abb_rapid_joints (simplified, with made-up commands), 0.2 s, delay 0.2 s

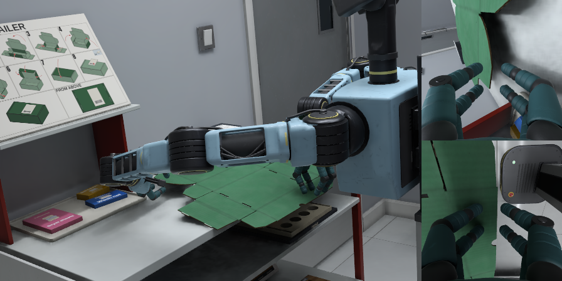R joints 96 40 -101 136 -92 77 97, 298 -70 855, 0 8 -100, -100 2 0, 23, tips 19 -20 131, 19 20 131, -19 19 131, -19 -20 131. L joints 91 39 -115 51 -4 61 72, 646 182 910, 24 -87 -43, 7 46 -89, 24, tips 19 20 131, 19 -20 131, -19 -21 131, -19 20 131. Torso joints 610. Base. Camera -520 1226 1412, 65 -72 -25, -75 -65 -11
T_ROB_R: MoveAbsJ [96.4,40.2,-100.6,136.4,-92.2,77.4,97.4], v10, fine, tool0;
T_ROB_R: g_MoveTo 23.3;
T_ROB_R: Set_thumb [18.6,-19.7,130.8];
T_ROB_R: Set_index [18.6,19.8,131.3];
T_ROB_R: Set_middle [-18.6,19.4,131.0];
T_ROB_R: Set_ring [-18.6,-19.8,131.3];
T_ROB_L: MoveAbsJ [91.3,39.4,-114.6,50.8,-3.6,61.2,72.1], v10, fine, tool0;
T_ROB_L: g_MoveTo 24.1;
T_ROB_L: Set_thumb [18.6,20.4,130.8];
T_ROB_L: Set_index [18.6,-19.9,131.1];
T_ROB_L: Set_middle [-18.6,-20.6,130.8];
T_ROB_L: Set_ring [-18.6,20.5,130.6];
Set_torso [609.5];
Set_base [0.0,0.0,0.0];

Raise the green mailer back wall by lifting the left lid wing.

T_ROB_R: MoveAbsJ [96.3,40.2,-100.7,136.4,-92.2,77.3,97.4], v10, fine, tool0;
T_ROB_R: g_MoveTo 23.6;
T_ROB_R: Set_thumb [18.5,-20.4,131.0];
T_ROB_R: Set_index [18.6,20.6,131.8];
T_ROB_R: Set_middle [-18.6,19.2,131.4];
T_ROB_R: Set_ring [-18.6,-19.9,131.4];
T_ROB_L: MoveAbsJ [90.7,36.5,-113.9,52.9,-3.7,56.4,73.6], v80, fine, tool0;
T_ROB_L: g_MoveTo 9.5;
T_ROB_L: Set_thumb [18.5,13.4,130.8];
T_ROB_L: Set_index [18.6,-11.4,131.1];
T_ROB_L: Set_middle [-18.6,-13.8,130.8];
T_ROB_L: Set_ring [-18.6,13.7,130.6];
Set_base [-0.1,0.1,0.0];
